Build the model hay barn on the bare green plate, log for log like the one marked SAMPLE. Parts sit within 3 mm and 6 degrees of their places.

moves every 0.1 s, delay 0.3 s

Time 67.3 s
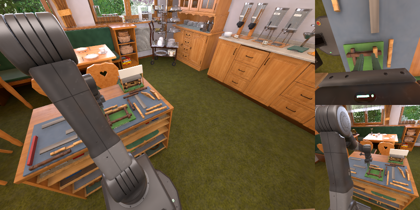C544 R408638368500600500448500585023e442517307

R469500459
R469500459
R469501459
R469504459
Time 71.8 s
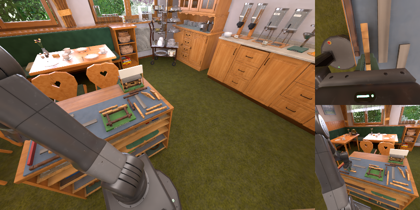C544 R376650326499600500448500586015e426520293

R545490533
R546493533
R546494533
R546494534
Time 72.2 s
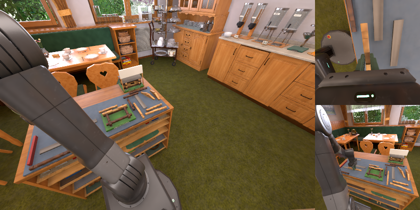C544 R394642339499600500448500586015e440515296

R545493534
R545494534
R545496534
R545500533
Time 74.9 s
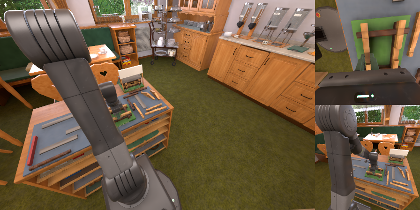C544 R436648370500600500448500585015e450517314

hold
hold
hold
R500499500500500500511
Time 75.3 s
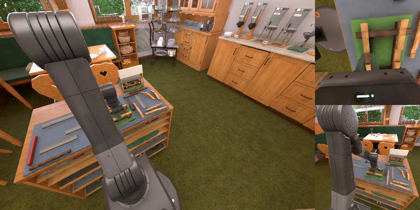C544 R436650370500600500448500585015e449518315

hold
hold
R501500499
hold
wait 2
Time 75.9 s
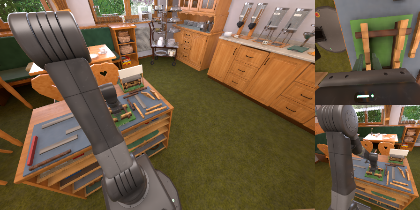C544 R436650370500600500448500585026e449518315

R502487501
R506476503
R520472511500500500500
R535477519
R545485525
R549493527
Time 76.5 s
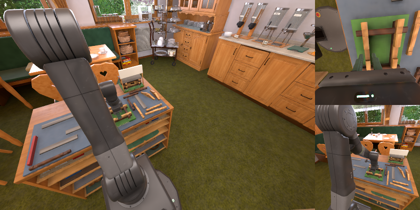C544 R438644371500600500448500585026e454516311

R550499528
R549500527
R549501527
R549501527
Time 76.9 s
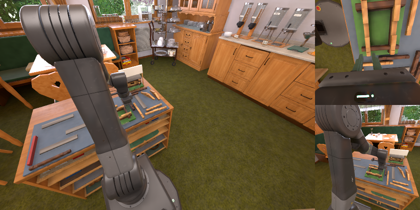C544 R457638382499600499448500585026e461516316

R549503527
R548506527
R542513523
R533519518
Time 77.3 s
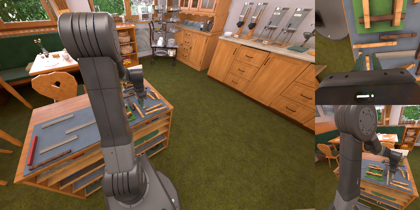C544 R478639394499600499448500585026e468520326

R519520511
R508517504
R501509500
hold
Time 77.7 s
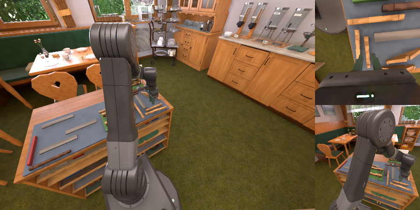C544 R494645403499600499448500585026e475527337

hold
R500499499
R500501499
R499506498
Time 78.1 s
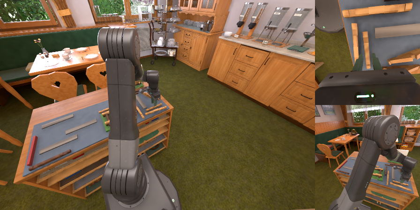C544 R495649404500600500448500585026e475528338

R499512497
R499516498
R500517499
R500514499501500499500
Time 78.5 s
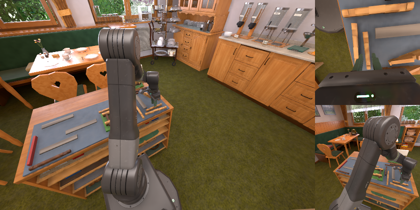C544 R495652403500600500448500585026e475529340

R500509499
R499504499
hold
hold
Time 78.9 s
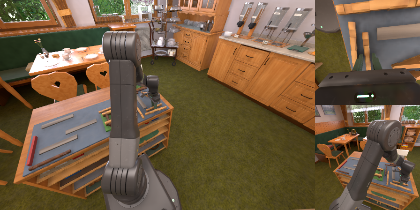C544 R495658403500600500448500585026e475531343

R500499498500500500483
hold
hold
hold
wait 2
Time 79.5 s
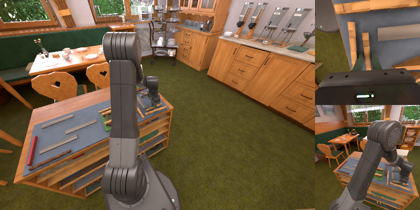C544 R495658403500600500448500585020e475531343

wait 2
R498488499500501500500
R494477497500502500500
R483472492500508500500
R474474488500513500500
R469480487500516500500
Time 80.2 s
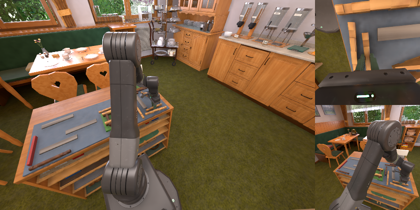C544 R495655403500600500449500586015e474529340

R470487487500518500500
R470491486500519501500
R470493486500518501500
R469493487500518500500
